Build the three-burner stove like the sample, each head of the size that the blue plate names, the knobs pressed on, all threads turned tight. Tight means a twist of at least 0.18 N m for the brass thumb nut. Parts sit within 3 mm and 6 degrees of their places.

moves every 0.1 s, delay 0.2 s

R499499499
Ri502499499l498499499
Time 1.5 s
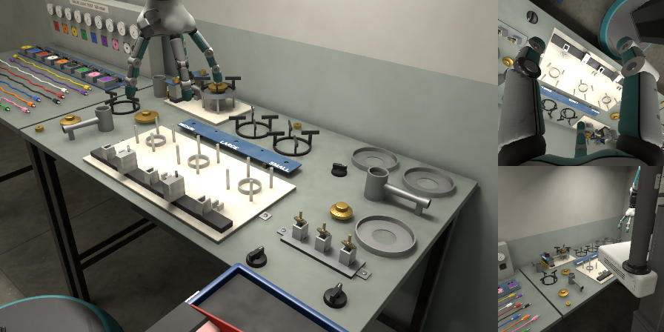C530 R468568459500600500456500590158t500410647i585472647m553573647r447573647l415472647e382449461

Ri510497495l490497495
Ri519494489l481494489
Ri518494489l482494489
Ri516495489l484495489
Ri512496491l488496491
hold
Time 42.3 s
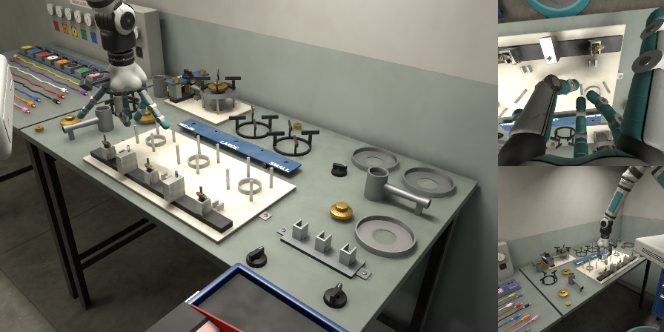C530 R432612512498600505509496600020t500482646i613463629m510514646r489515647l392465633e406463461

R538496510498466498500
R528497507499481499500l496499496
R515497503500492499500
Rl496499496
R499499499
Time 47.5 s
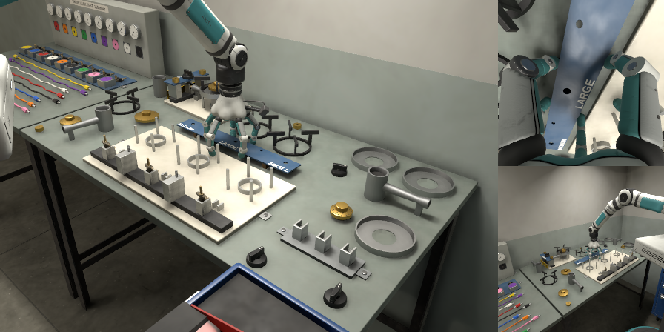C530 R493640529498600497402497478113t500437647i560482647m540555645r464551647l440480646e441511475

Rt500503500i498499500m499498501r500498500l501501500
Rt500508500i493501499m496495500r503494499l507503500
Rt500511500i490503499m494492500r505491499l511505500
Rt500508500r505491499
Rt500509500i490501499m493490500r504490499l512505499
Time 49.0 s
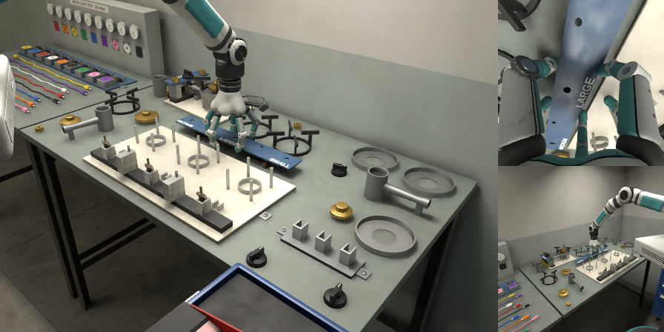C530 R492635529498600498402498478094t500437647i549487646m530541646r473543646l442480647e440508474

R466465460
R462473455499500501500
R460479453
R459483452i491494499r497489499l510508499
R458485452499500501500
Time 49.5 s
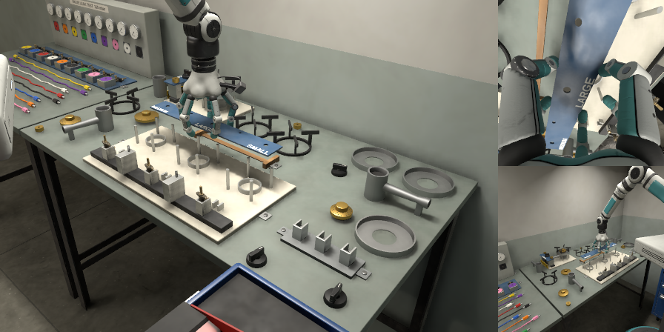C530 R478618512499600498402498478092t500437647i549487646m529539646r473543646l442480647e431480464

R458488451
R458492451
R460497453499499501500
R463502457
R473508469
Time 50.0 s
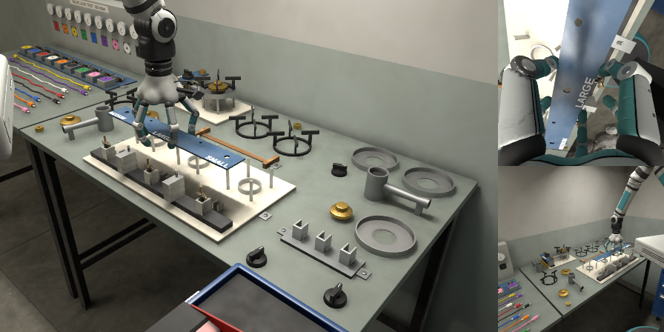C530 R453612484498600497402497478092t500437647i549487646m529539646r473543646l442480647e419462451

R484511481
R493511491
R497509495
R498505497
hold
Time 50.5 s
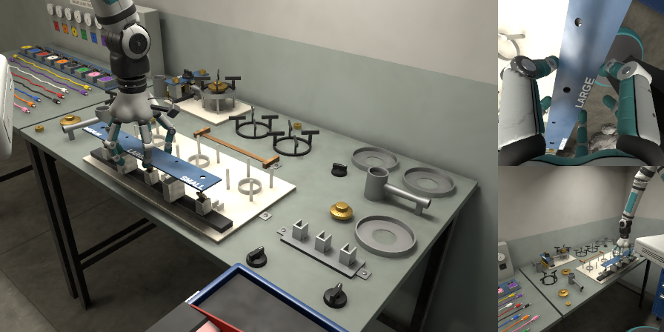C530 R443617473497600496403496477092t500437647i549487646m529539646r473543646l442480647e417460448

R500499499
hold
Rl510509499
R499500500500501500500
R499501500
R499502500501501499500
R500502499
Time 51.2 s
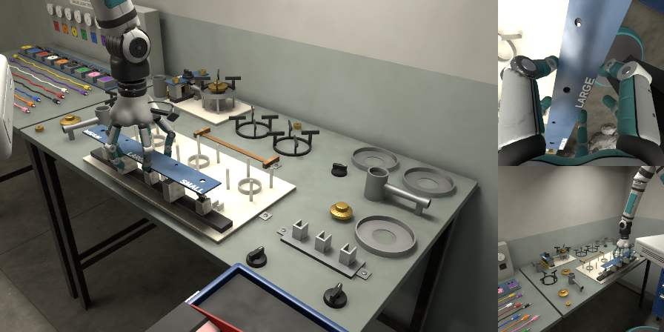C530 R443618473497600496403496478092t500437647i549487646m529539646r473543646l442480647e418461449

R499503498
R499504499
R500504499
R500504499
hold
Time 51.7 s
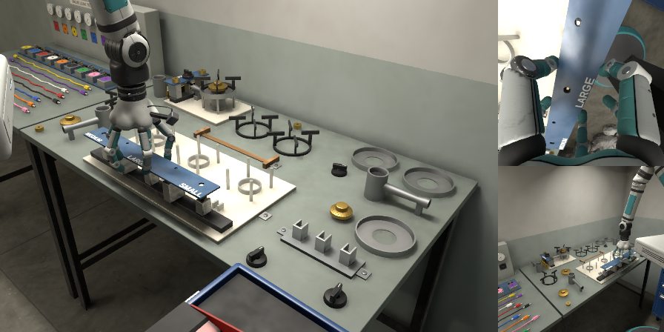C530 R443621473498600497402497479092t500437647i549487646m529539646r473543646l442480647e419462450

hold
hold
R499501499
R499504499
R500506499
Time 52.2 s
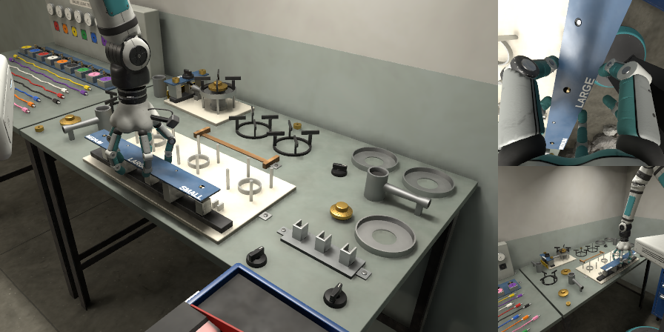C530 R443622473498600497402497479092t500437647i549487646m529539646r473543646l442480647e420463451

R500506499
hold
hold
hold
R499499498t500504500i496498500r500495500l505505500
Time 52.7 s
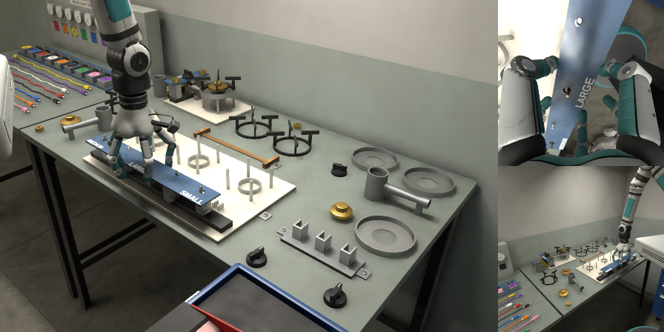C530 R443625473498600497402497479092t500437647i549487646m529539646r473543646l442480647e422465453

Rt500501500i500501500r500499500l500500501
Rt500499500i501500500m500501500r499500500l499500500
R500499499m501501500r499500500
Rt500499500i501498500m501502500r499500500l499500500
Rt500499500i501498500m502502500r498501500l499500500
Rt500495500i505496500m503505500r495504500l495499500
Rt500491500i513492500m507510501r489510500l491498500
Rt500490499i520489499m510514500r485514499l489498499
Rt500495499i513493499m509512500r490509499l494499499
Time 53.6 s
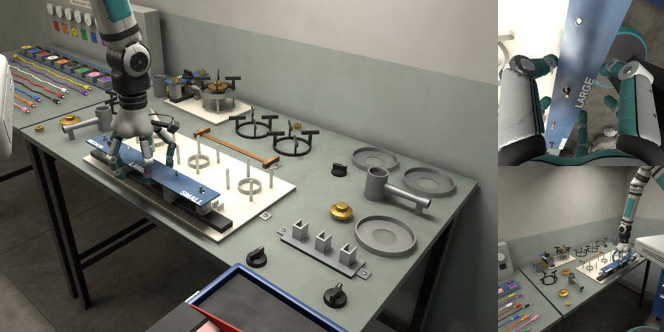C530 R443625473498600497402497479099t500434647i552487647m530542646r471546647l439479647e422465453

Rt500500499i505497500r496504500l499500500
Rt500503500
Rt500503501l503501500
Rt500503501r500499500
hold
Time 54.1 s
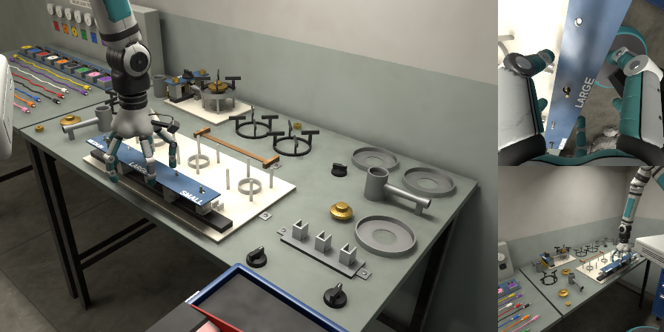C530 R443625473498600497402497479125t500428646i567478647m541556647r459557647l432478647e422465453

hold
R499491499
R499482499
R499476499
R498474501500501500500t500501500i499501500m499498500r501498500l501500500
R493473512500503500500t500504500i496502500m497495500r503496500l505502500
R486474524500506500500t500508500i492503500m495493500r505493500l508503500
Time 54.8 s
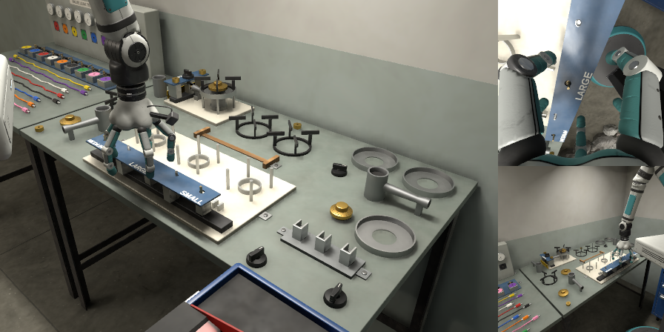C530 R443619473498600497402497479124t500430647i567478647m541556646r459556647l433478647e418461449

R480480536500514499500t500510500i490503500m494491500r506491500l510503500
R476486544500523499500t500509500i489503500m493491500r507491500l511503500
R474492547500531499500t500506500i489504500m493490500r507491500l511503500
R474495546500536499500t500505500i489504500m493490500r507490500l511504500
R474498546501539499500t500505500i489504500m493490500r507490500l511504500
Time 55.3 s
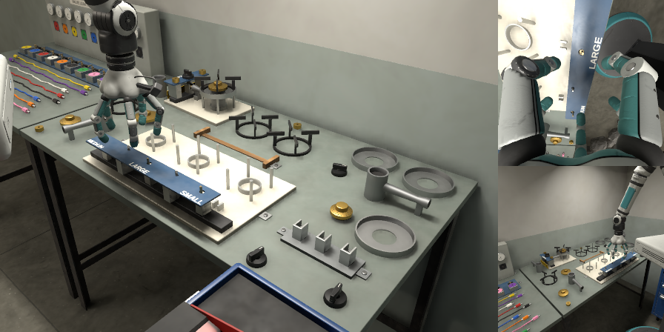C530 R435608488499600497400499500102t500440647i557481647m534547646r465548647l443481647e407456449

R473499548501540499500t500507500i489504500m493491500r507490500l511504500
R472500548501541500500t500509500i494502500m497496500r503496500l505502500
R473501549501541500500t500511500i495501500m497496500r503496500l505502500
R473501548501541499500i499500500m500499500r501500500l501500500
R473501548501541499500t500505499i490503498m494492498r506492498l510503498
